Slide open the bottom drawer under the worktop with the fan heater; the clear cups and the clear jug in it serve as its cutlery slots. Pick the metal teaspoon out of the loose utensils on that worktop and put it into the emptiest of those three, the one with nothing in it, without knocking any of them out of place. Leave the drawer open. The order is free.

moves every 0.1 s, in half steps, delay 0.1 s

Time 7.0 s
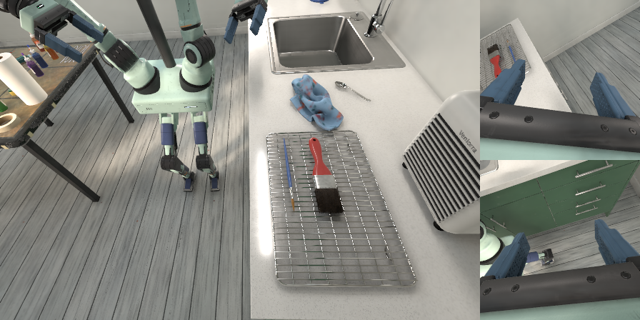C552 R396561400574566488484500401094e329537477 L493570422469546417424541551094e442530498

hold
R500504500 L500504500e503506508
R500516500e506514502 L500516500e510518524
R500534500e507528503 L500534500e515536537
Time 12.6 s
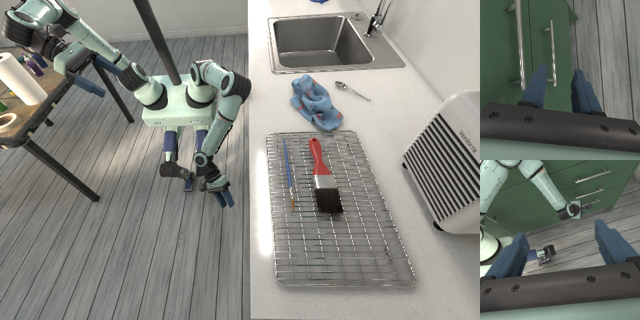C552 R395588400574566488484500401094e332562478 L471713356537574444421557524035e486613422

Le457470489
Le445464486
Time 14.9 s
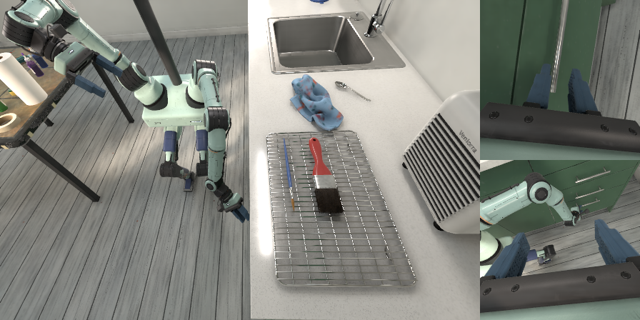C552 R396588400574566488484500401094e332562478 L491746352559562448429570502027e467641410

L541536469
L535532473
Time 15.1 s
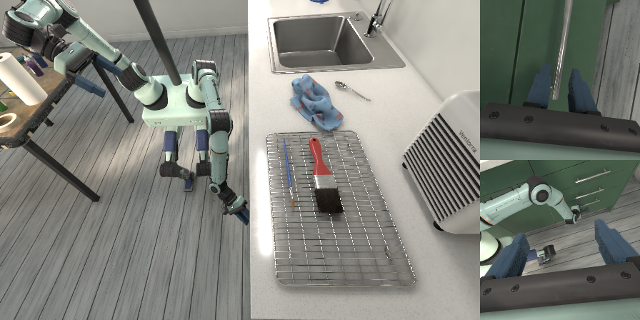C552 R396588400574566488484500401094e332562478 L495749350559562448429570502027e468645411

L525522482
hold
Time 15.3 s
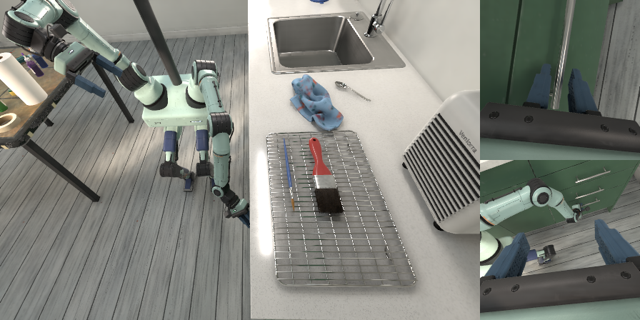C552 R396588400574566488484500401094e332562478 L497751348560562449429570502027e468648411

hold
L503502499500500500472
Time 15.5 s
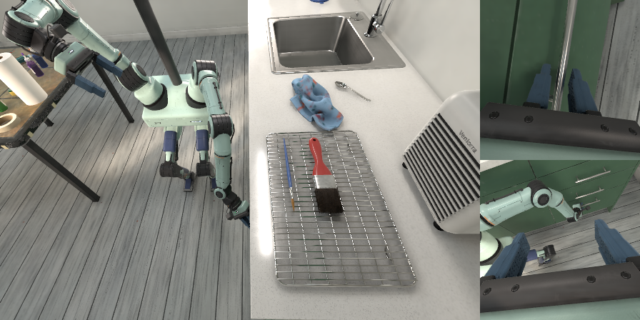C552 R396588400574566488484500401094e332562478 L498752347559562448429570502027e468649411

hold
hold
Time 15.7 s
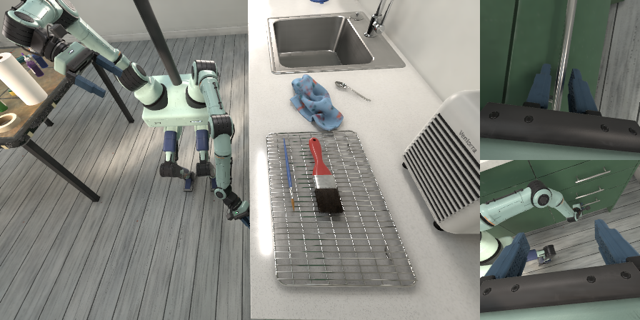C552 R396588400574566488484500401094e332562478 L498752347559562448429570502011e468649411

hold
L498500499
L487500499
L470500498
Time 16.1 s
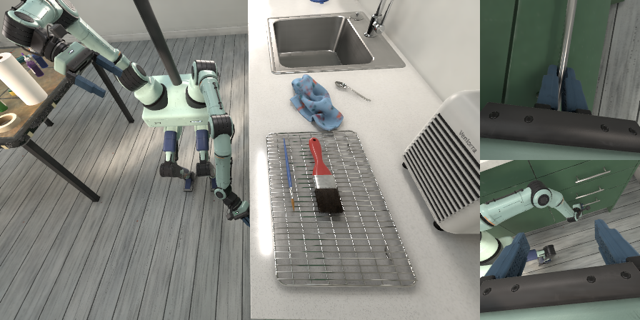C552 R396588400574566488484500401094e332562478 L498752347559562448429570502011e468649411

L446500499
L418500500
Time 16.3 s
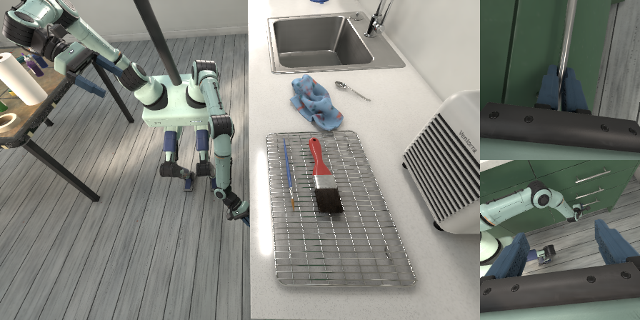C552 R396588400574566488484500401094e332562478 L498752347560561448429570501011e468649411

L384500501
L357500501
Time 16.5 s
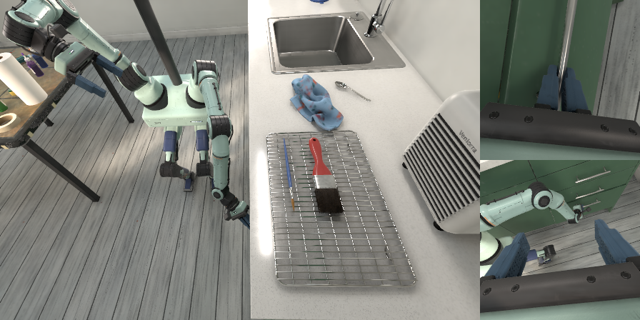C552 R396588400574566488484500401094e332562478 L492752348561561449430571501011e464650411

L346500500
L348500501
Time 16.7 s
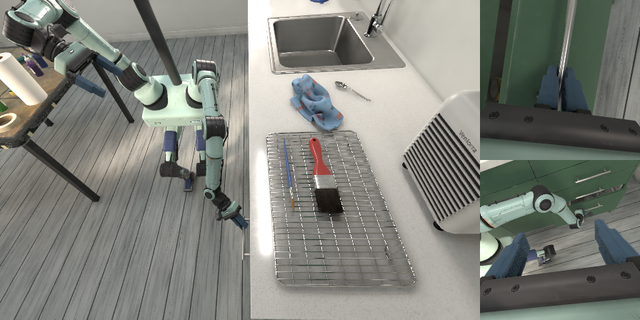C552 R396588400574566488484500401094e332562478 L481752348561561449430571501011e459650410

L348500501
L346500500
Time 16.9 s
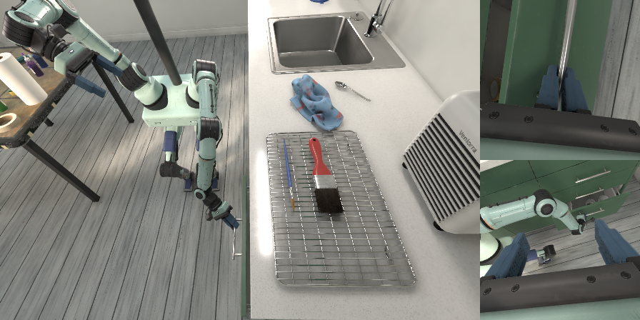C552 R396588400574566488484500401094e332562478 L471752348561561449430571501011e454651409

L343500502
R500500500 L341500501
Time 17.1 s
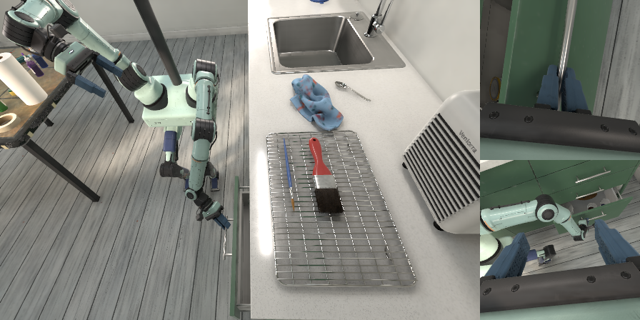C552 R396588400574566488484500401094e332562478 L460752348561561449430571501011e447652409

L343500502
L343500502
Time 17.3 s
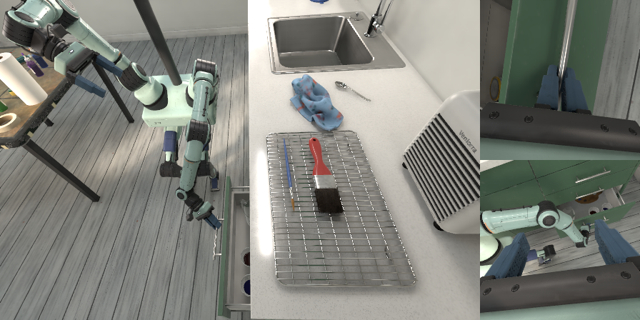C552 R396588400574566488484500401094e332562478 L449752348561561449430571501011e441654410

L348500501
L354500502
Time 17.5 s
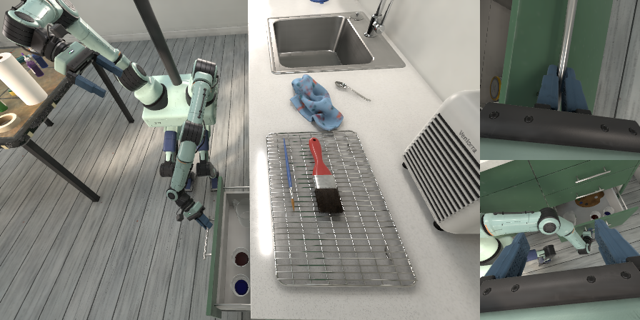C552 R396588400574566488484500401094e332562478 L439752349561561450430571501011e434657411

L369500502
L387500500
